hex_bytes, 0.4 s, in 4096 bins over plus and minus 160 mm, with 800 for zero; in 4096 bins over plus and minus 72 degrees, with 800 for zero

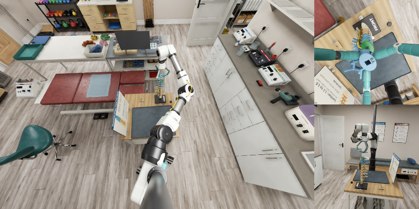R 36 810 737, 0 100 0, 54 0 -84, 27, tips 0 -19 167, 17 10 167, -17 10 167. Base. Head -69 61. Camera 2029, 0 88 47, 100 0 0

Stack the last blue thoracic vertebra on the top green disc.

8057FE9508057FC803EF3800800800800800800800800800800800800800800
